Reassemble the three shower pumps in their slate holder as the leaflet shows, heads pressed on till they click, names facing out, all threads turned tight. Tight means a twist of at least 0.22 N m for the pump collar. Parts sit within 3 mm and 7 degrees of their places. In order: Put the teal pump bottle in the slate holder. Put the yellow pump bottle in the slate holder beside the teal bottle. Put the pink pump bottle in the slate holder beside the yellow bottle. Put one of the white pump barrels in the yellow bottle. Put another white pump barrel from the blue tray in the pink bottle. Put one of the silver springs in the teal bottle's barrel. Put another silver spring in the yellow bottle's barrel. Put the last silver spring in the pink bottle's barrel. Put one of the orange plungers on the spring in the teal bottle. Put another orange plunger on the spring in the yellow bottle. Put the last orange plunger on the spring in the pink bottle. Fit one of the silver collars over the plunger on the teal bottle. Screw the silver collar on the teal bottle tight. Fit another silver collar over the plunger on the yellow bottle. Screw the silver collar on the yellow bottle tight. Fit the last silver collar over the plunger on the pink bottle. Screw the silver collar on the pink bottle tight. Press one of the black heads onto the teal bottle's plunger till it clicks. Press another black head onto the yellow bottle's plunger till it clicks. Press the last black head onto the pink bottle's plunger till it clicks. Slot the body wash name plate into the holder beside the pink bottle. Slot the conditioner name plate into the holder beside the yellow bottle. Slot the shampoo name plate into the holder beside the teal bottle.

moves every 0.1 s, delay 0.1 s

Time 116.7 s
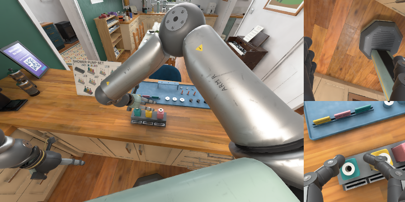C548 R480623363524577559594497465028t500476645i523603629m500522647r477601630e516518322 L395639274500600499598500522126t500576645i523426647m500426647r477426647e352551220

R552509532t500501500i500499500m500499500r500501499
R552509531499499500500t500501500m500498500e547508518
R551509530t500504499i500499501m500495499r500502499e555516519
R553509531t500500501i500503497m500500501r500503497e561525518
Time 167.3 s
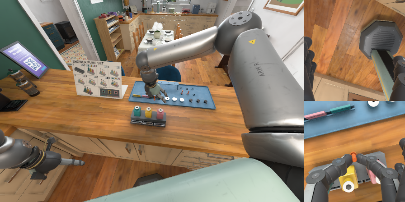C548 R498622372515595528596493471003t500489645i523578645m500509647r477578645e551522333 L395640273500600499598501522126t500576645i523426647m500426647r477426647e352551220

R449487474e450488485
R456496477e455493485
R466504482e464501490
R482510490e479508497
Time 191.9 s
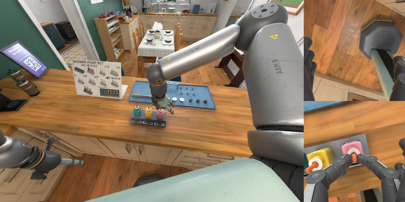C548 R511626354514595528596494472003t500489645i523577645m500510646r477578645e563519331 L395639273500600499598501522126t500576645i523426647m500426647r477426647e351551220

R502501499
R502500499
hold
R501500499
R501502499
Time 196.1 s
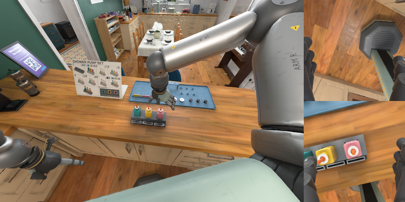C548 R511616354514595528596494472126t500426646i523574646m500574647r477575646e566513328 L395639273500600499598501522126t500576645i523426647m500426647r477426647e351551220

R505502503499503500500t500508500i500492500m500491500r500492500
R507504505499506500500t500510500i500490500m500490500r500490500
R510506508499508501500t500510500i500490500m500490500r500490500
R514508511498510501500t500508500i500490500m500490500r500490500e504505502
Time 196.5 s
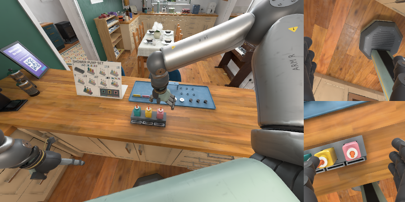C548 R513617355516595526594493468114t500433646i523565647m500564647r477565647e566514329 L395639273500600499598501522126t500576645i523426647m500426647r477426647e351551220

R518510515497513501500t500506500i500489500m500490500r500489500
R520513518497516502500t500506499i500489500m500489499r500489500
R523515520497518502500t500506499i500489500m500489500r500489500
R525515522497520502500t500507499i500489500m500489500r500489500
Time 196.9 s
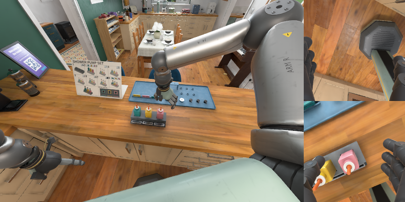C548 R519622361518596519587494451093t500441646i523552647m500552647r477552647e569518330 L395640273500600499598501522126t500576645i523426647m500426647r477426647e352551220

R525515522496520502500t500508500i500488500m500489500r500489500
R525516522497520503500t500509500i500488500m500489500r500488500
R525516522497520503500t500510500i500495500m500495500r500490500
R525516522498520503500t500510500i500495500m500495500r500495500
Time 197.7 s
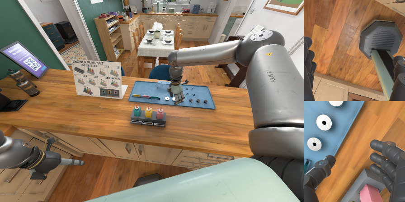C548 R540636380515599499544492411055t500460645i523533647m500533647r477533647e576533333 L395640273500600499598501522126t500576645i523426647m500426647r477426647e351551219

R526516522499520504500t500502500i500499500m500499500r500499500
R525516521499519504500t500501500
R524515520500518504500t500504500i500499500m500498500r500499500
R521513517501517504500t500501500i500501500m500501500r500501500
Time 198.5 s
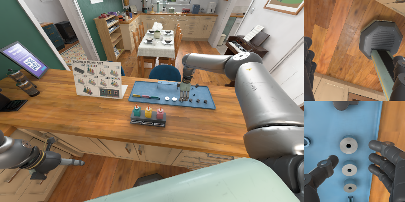C548 R558648397501600492494492400050t500464645i523531647m500532646r477531646e575549336 L395639273499600499598501522126t500576645i523426647m500426647r477426647e351551219

R505502503501504501500
hold
hold
R501499498
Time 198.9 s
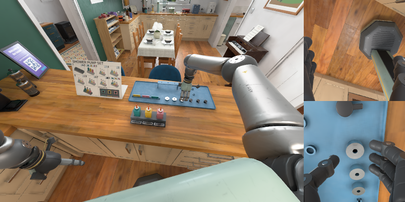C548 R560650399499600493488493401049t500466645i523532646m500532647r477532647e574551336 L395639273500600499598501522126t500576645i523426647m500426647r477426647e351551219

hold
R501500499
R501504499
R501509498
R500513498
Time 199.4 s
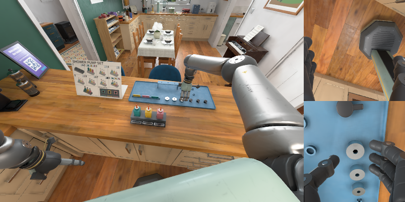C548 R560651400499600493488493401049t500466645i523532646m500532647r477532647e574551336 L395639273500600499598501522126t500576645i523426647m500426647r477426647e351551219

R500515498t500502500i500498500m500498500r500498500
R501514498t500505500i500495500m500495500r500495500
R501510498500500500500t500509500i500492500m500492500r500492500
R501505498t500511500i500490500m500490500r500490500
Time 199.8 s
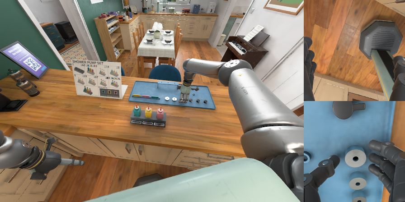C548 R560657399499600493488493401046t500467645i523530647m500530647r477530647e573555336 L395639273500600499598501522126t500576645i523426647m500426647r477426647e351551219

Rt500502500i500499500m500499500r500499500
Rt500506498i500497499m500497499r500497499
Rt500511496i500496498m500494498r500496498
Rt500515495i500493498m500492498r500493498
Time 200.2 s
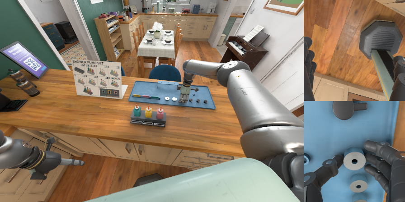C548 R560658400499600493488493401034t500473645i523524646m500525647r477524646e573556336 L395640273500600499598501522126t500576645i523426647m500426647r477426647e351551219

Rm500492498
R500500498t500507498i500498500r500498500
Rt500503500i500501501r500501501
R501499498t500501500i500502501
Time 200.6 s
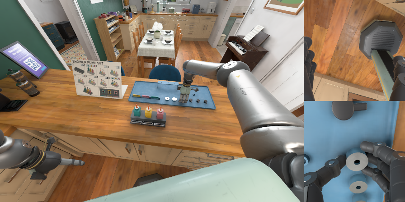C548 R560658399499600492488492401031t500479643i523518645m500527647r477518645e572556336 L395639273500600499598501522126t500576645i523426647m500426647r477426647e351551219

R501494499t500504499i500501500
R499487498500499500500t500503499i500501500m500492498
R491479494500492500500
R482475489500483500500
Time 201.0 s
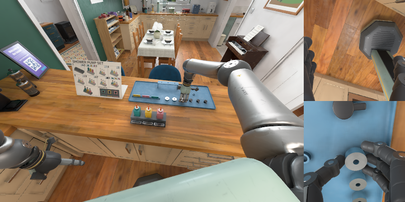C548 R560656399499600492489492401031t500477644i523519645m500526646r477519646e573555336 L395639273500600499598501522126t500576645i523426647m500426647r477426647e351551219

R469474483500469500500m500492499
R458475477500456500500
R452475474500451500500t500505499i500499500
R451476473500450500500t500507499m500491498r500499500
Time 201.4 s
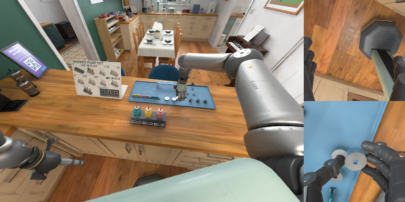C548 R547646393503600493532492405032t500476644i523520645m500526647r477519646e574544335 L395639273499600499598501522126t500576645i523426647m500426647r477426647e351551219

R451477473500450500500t500508498i500498500r500498500
R451477473500450501500t500510497i500498500m500490497r500497499
R452476473500451501500t500511497i500497500m500488497r500497499
R452476473500451500500t500512496i500497499r500497499
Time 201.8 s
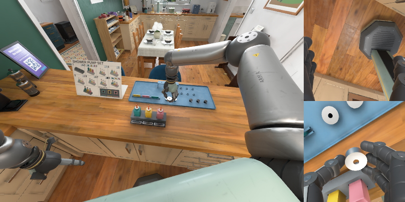C548 R526636382507600497588492453031t500477644i523518645m500526647r477518645e568532335 L395640273500600499598501522126t500576645i523426647m500426647r477426647e351551219

R452476473500451500500m500487496
R451477473499450500500t500512496i500497499m500484496r500496499
R452477473500450500500
R454477474500451501500
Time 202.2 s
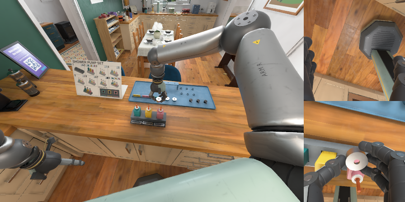C548 R505626371508600502596492525030t500478644i523515644m500526647r477516645e556521332 L395640273500600499598501522126t500576645i523426647m500426647r477426647e351551219

R454477474500451501500
R457480475500453501500
R465490480500462500500
R476501486500474500500
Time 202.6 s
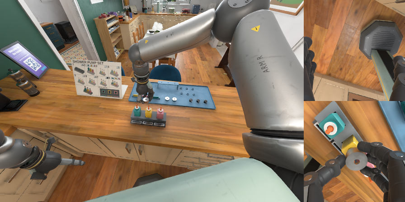C548 R485617360504600506555492583030t500478644i523514644m500526647r477516645e544512327 L395640273500600499598501522126t500576645i523426647m500426647r477426647e352551220

R488509493500487501500
R498512498t500510498i500501501m500485496r500499500
R502508499t500507498i500502501m500486496r500500501
hold
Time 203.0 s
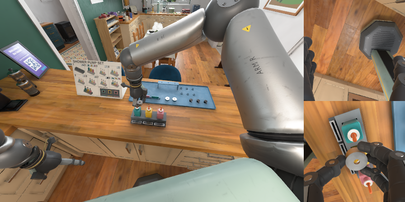C548 R478619357503600507533492594030t500478644i523514644m500526647r477516645e539512327 L395640273500600499598501522126t500576645i523426647m500426647r477426647e352550220

hold
Rr500499499
hold
hold
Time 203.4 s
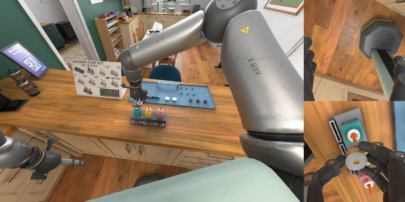C548 R478620357502600507533492594031t500478645i523515645m500526647r477516645e539513327 L395640273500600499598501522126t500576645i523426647m500426647r477426647e352551220

R496500502500500499500
R491502505500500498500
R487505505500500498500
R488508504501500498500
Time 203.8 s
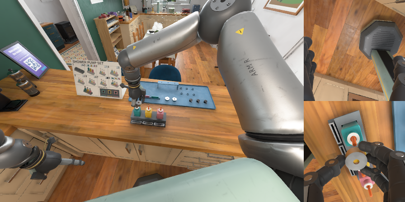C548 R475621358504600507533492594031t500478645i523515645m500526647r477516645e535513327 L395639273499600499598501522126t500576645i523426647m500426647r477426647e351551220

R493509502
R499510499
R502509499
R503507499
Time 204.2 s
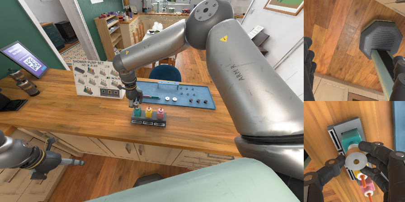C548 R472625359506600508533491594031t500478645i523515645m500526647r477516645e530517327 L395640273500600499598501522126t500576645i523426647m500426647r477426647e352551220

hold
R501501499
hold
hold
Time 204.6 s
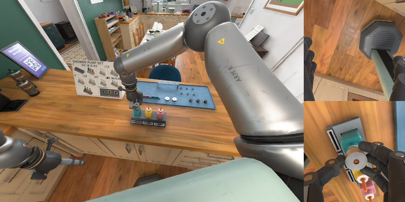C548 R472627359505600508533491594031t500478645i523515645m500526647r477516645e529518327 L395640273500600499598501522126t500576645i523426647m500426647r477426647e352551220

R502504499
R502509499
R502512499
R501510499500502500500
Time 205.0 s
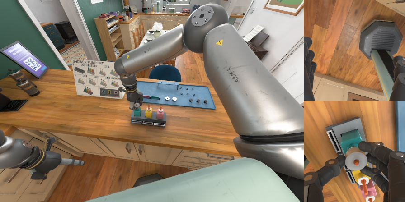C548 R472629359506600508533491594031t500478645i523515645m500526647r477516645e529519328 L395640273500600499598501522126t500576645i523426647m500426647r477426647e352551220

R500506499500514500500
R500503500500528500500t500509498
R501502501500541500500t500510497i500499500m500486496r500498500
R502500501500550500500t500509498i500501500r500499500
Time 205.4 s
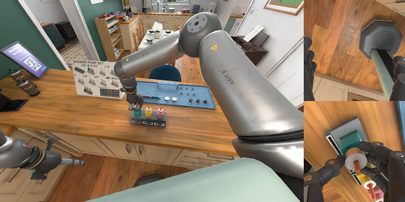C548 R472632359507600507552491585030t500477645i523515645m500525647r477516645e528523329 L395640273500600499598501522126t500576645i523426647m500426647r477426647e352551220

R502500502500554500500t500510497i500499500r500498500
R502500502500556500500t500512496m500485495r500498499
R503500501499557500500t500513496i500498499r500497499
R504500501499556499500m500484496e501515504
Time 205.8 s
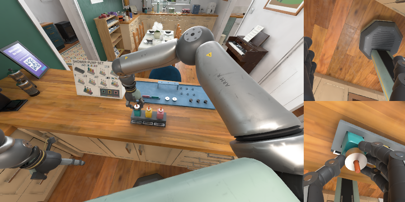C548 R472632360509600500597491524030t500477645i523515645m500525647r477516645e528531332 L395640273500600499598501522126t500576645i523426647m500426647r477426647e352550220

R503500501500556499500e500508502
R503500500500555499500e503502501
R504500500500555500500
R504500500500555500500e510504504
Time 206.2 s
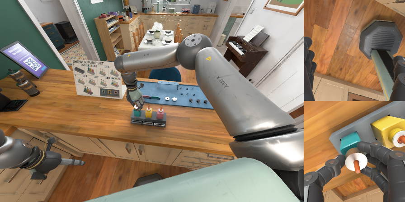C548 R472632360507600493582490444030t500478645i523514644m500525647r477515645e530534333 L395640273500600499598501522126t500576645i523426647m500426647r477426647e352551220

R504500499499555500500e511505504
R504500499499555500500e513505504
R503500498499555500500e514506504
R503499498500556500500
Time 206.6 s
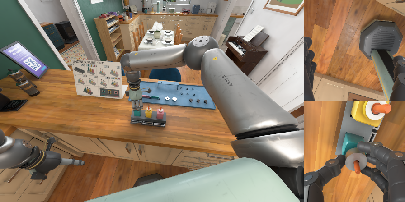C548 R473632360499599490515490402030t500478645i523514644m500526647r477516645e536536335 L395639273500600499598501522126t500576645i523426647m500426647r477426647e352551220

R503499498500556500500e515508504
R503500498499555500500
R502499498499555500500e512509503
R502499497499556500500
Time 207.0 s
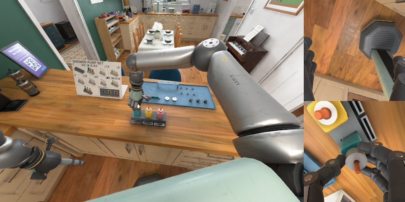C548 R473632360493600494438491422030t500478645i523514644m500526647r477516645e544539337 L395639273500600499598501522126t500576645i523426647m500426647r477426647e352551220

R501500497500556500500e506503501
R501500497500555500500e499495499
R501499498499555499500e496495499
R500500497499556500500e493496499
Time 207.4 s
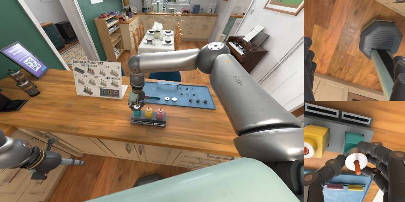C548 R473633359491600502401491493030t500478645i523514644m500526647r477516645e547541337 L395640273500600499598501522126t500576645i523426647m500426647r477426647e351551220

R500500498499556500500e490493498
R500500499499554500500e488495498
R500500499500550500500e488501499
R500500499500544500500t500509497m500487496e486498498
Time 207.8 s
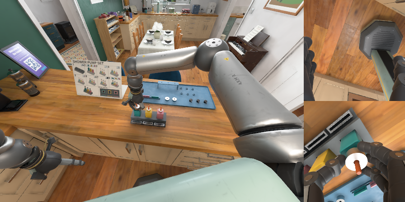C548 R473633359495600507427491568030t500478645i523514644m500526647r477516645e544538337 L395640273500600499598501522126t500576645i523426647m500426647r477426647e352551220

R501500499500527500500t500503499m500495499r500499500
Rt500499500m500501500r500501500
Ri500501500e497498499
Rt500499500i500502500m500501500r500501500
